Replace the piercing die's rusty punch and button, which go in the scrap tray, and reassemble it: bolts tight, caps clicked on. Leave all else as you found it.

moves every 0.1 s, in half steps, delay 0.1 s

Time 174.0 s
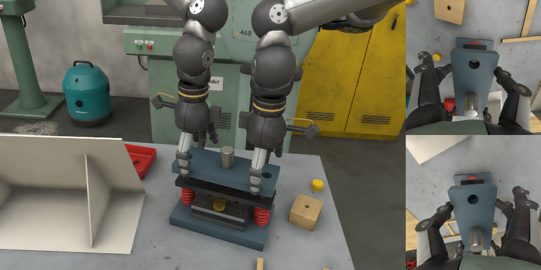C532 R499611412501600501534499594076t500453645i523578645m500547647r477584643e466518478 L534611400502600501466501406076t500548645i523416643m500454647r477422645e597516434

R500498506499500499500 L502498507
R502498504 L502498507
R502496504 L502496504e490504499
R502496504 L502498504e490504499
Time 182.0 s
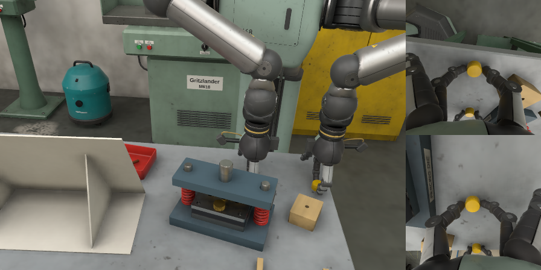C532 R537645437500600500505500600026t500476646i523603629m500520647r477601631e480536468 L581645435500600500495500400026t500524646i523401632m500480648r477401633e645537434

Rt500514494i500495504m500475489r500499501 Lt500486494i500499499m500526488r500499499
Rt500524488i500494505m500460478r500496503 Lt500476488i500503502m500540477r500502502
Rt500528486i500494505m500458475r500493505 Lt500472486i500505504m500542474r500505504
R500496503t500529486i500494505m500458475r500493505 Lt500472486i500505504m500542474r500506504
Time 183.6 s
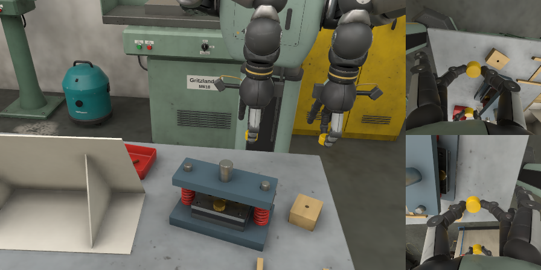C532 R530604433500600500510500600022t500479644i523580644m500519646r477579645e474509480 L574604429500600500490500400022t500521644i523412641m500481646r477419644e640511442

R413506451500518500500 L407506424499518499500
R413510451499518501500 L407510424499518501500
R416510453500518500500 L408510425499518501500
R417508455500518500500 L411508428499518501500e387508484
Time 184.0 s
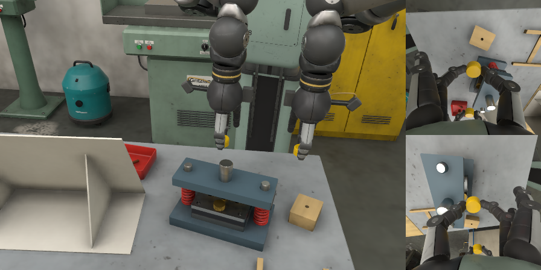C532 R510606421500600501523499597022t500479644i523579644m500519646r477579645e468512481 L553606412500600501477501403022t500521644i523412641m500481646r477419644e617512435

R427506461499516501500 L420508439499516501500
R440506468499512501500 L435506449497512500500
R467502483497508500500 L463504472497506500500
hold
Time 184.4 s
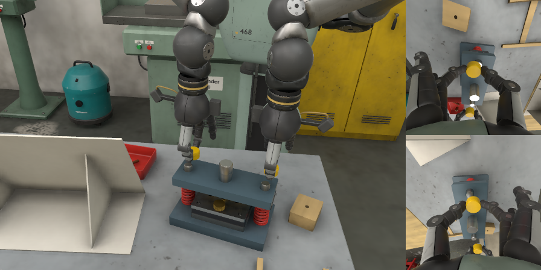C532 R496608413500600501533499594022t500479644i523579644m500519646r477579645e466514480 L537607399501600501467501406022t500521644i523412641m500481646r477419644e600513434

R503496503499500501500
hold
hold
hold
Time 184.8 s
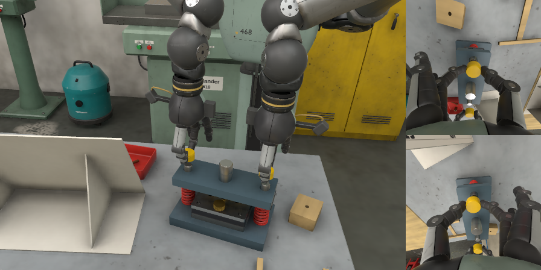C532 R496608413500600500534500594022t500479644i523579644m500519646r477579645e466514480 L537607399500600500466500406022t500521644i523412641m500481646r477419644e600513434

hold
hold
R502498504 L503498503
hold
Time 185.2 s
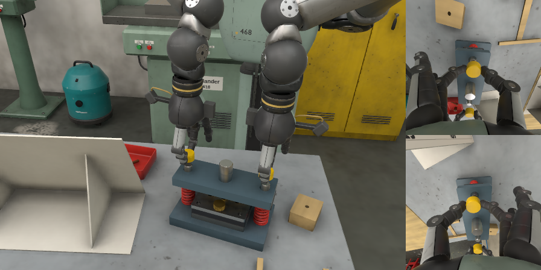C532 R496608413500600500534500594022t500479644i523579644m500519646r477579645e466514480 L537607398500600500466500406022t500521644i523412641m500481646r477419644e600514434

hold
hold
R499510504503500500500 L499512504501502499500
R500522506506500503500 L500524506504502498500
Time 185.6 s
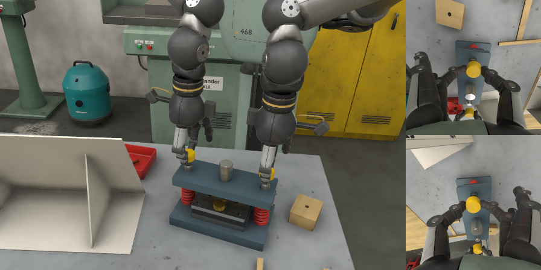C532 R496608413500600500534500594022t500479644i523579644m500519646r477579645e467515480 L537608398500600500466500406022t500521644i523412641m500481646r477419644e600514434

R500524506 L500524506
R502518504 L500516503
R500514506 L500514503
R499512504 L502514504
